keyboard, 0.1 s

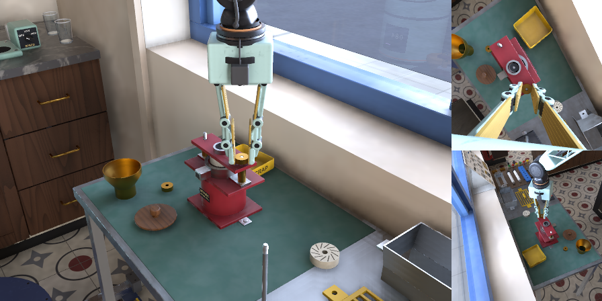R 23 497 876, 0 100 0, 100 0 -6, 27. Base. Camera 677, -1 49 87, 100 2 0

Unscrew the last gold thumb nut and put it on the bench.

> q9 x27
